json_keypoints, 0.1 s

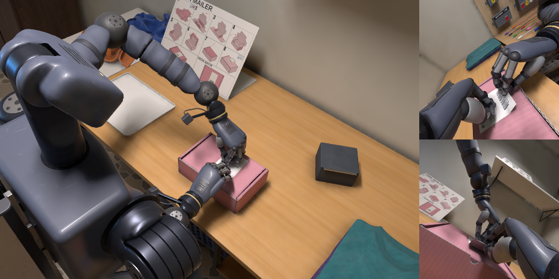R 440 -21 879, 81 14 -57, 57 4 82, 0, tips 15 42 123, 21 51 125, 4 54 124, -12 52 121, -27 50 109. L 496 -8 869, -6 -9 -99, -6 99 -9, 0, tips 13 -41 124, 22 -48 125, 4 -52 124, -12 -51 122, -27 -53 109. Base. Camera -93 -463 1752, 51 46 -73, 70 -71 4
{"right": {"points": [342.9, -37.9, 947.0, 434.6, -21.5, 870.8, 446.0, -20.7, 887.2], "thumb": [14.7, 41.7, 123.3], "index": [21.1, 51.5, 125.5], "middle": [4.4, 53.9, 123.9], "ring": [-12.0, 51.9, 121.4], "little": [-27.1, 49.7, 109.5]}, "left": {"points": [502.6, 3.4, 988.7, 495.0, 2.3, 868.5, 496.3, -17.6, 870.2], "thumb": [13.4, -40.9, 123.6], "index": [21.8, -48.1, 124.9], "middle": [4.0, -51.6, 124.5], "ring": [-12.4, -50.9, 121.6], "little": [-27.2, -53.2, 109.1]}, "base": [0.0, 0.0, 0.000]}

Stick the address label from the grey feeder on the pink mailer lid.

{"right": {"points": [343.8, -37.7, 946.9, 435.2, -20.9, 870.3, 446.7, -20.0, 887.0], "thumb": [16.4, 54.2, 118.6], "index": [20.0, 40.3, 120.7], "middle": [4.6, 50.5, 122.3], "ring": [-11.8, 50.4, 120.8], "little": [-27.2, 50.1, 109.5]}, "left": {"points": [502.4, 3.3, 978.7, 494.1, 2.6, 858.6, 495.3, -17.3, 860.3], "thumb": [19.4, -75.5, 105.6], "index": [19.4, -32.2, 116.4], "middle": [5.0, -43.9, 120.6], "ring": [-12.5, -50.8, 121.6], "little": [-27.3, -53.2, 109.1]}}
